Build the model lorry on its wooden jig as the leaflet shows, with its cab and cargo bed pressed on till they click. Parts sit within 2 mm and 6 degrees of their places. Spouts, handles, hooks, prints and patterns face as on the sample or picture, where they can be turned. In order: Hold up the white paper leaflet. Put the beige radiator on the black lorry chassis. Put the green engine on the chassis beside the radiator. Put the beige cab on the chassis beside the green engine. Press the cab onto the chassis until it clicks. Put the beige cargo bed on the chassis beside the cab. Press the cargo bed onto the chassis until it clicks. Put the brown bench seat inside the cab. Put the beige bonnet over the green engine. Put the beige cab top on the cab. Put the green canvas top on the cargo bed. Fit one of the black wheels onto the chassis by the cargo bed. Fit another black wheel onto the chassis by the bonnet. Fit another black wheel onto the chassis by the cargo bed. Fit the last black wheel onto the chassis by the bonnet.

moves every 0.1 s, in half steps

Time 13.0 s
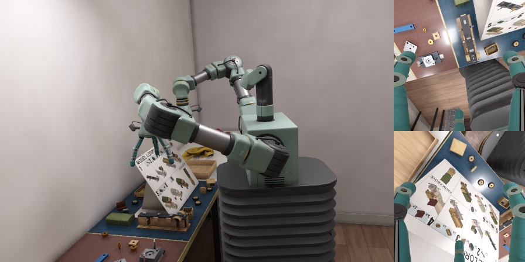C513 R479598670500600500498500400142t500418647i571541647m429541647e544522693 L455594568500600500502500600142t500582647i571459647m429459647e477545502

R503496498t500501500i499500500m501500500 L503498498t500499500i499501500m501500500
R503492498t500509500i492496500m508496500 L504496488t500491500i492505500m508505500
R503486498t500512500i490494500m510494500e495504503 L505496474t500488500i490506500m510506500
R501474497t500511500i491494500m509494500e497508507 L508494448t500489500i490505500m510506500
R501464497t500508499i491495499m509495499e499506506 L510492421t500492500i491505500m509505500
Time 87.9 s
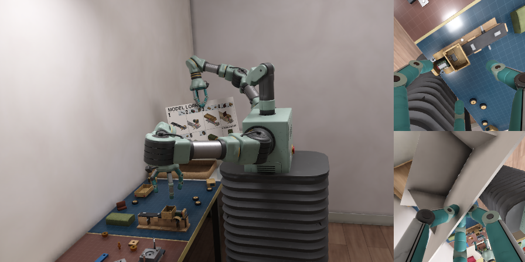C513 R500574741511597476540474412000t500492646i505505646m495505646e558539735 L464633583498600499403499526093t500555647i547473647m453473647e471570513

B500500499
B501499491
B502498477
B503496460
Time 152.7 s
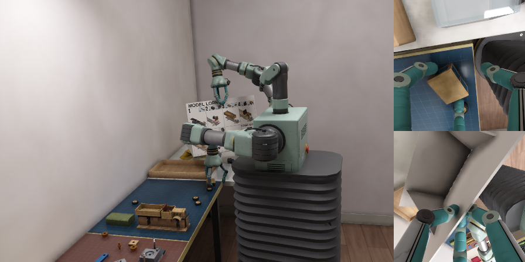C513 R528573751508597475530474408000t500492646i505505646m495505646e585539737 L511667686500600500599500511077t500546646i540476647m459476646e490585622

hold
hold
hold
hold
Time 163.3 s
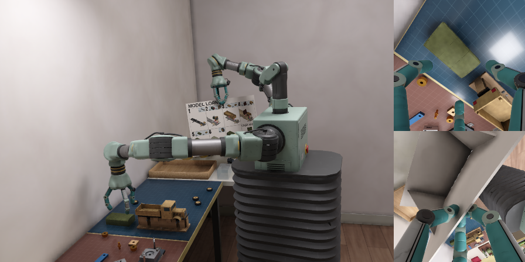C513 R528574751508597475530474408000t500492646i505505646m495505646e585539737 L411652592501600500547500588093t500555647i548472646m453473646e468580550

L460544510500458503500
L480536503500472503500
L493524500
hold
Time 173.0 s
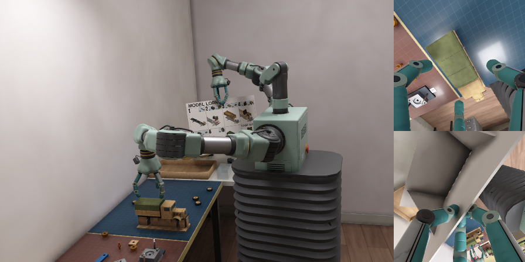C513 R529573751508597475530474408000t500492646i505505646m495505646e585539737 L449632585501600504526495597095t500556647i548472647m452472647e479567519

L600478623533502490500
L600498630534502488500
L599510635534500488500
L596518635536500489500
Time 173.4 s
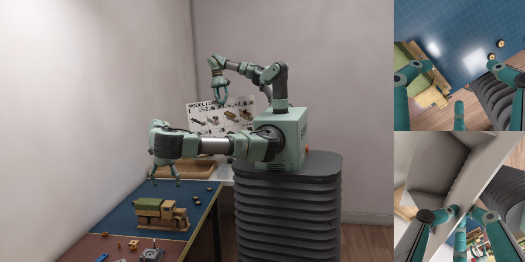C513 R528574751508597475530474408000t500492646i505505646m495505646e585539737 L464630606506598521526478594095t500556647i548472647m452472647e476570524

L595526637536500489500
L593532635538502489500
L592538637538502489500e469566577
L590544636538502489500
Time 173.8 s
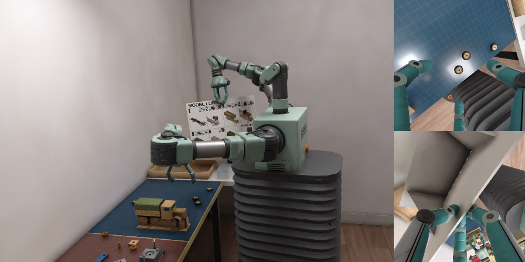C513 R528574751508597475530474408000t500492646i505505646m495505646e585539737 L479635628511591539525459588095t500556647i548472647m452472647e471578535

L589548635537500491500
L588556632537500491500
L586562628538500489500
L580570620538502489500
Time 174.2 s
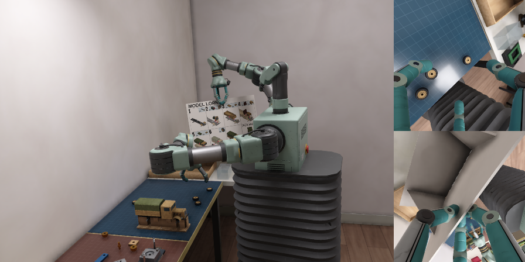C513 R528574751508597475530474408000t500492646i505505646m495505646e585539737 L492643650516581556522442578095t500556647i548472647m452472647e468592549

L571576609537502490500
L558578586533500492500
L543576563528500493500
L527564538521500496500
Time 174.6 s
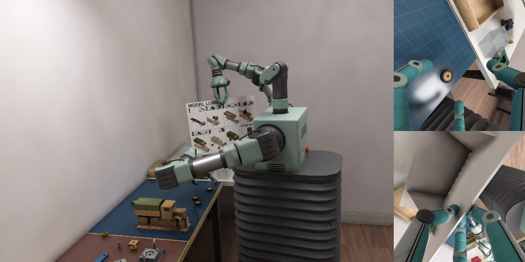C513 R528574751508597475530474408000t500492646i505505646m495505646e585539737 L502655666521569569519428566095t500556647i548472647m452472647e470611558

L516550519514500498500
L508532506
hold
hold
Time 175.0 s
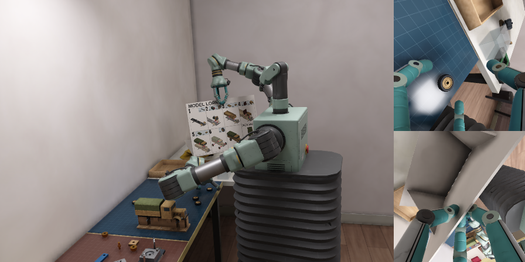C513 R528573751508597475530474408000t500492646i505505646m495505646e585539737 L504662669521565573518424562095t500556647i548472647m452472647e473619558

hold
hold
hold
Lt500492500i494504500m506504500
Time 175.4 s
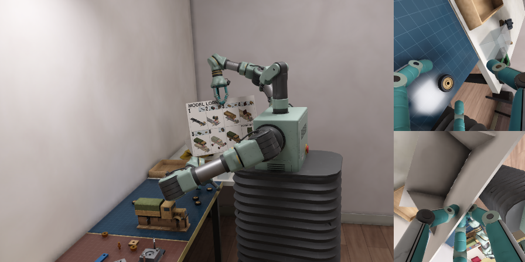C513 R528574751508597475530474408000t500492646i505505646m495505646e585539737 L504662669521565573519424562095t500556647i548472647m452472647e473619558

L501498498501500498500t500488500i490506500m509506500
Li490506500m509506500
Lt500489500i490506500m510506500
Lt500489500i490506500m510506500
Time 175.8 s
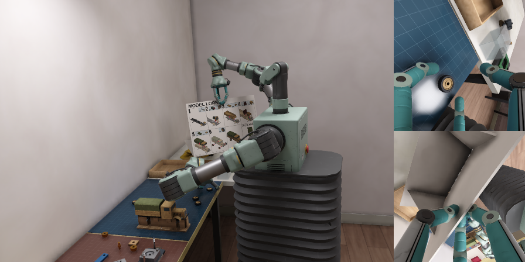C513 R528574751508597475530474408000t500492646i505505646m495505646e585539737 L504662669522564574518423562074t500545647i539478647m460477647e473619558

Lt500488500i490506500m511506500
Lt500496499i495503499m505503499
Lt500497500i497502500m503502500
Lt500496499i496502498m505503498
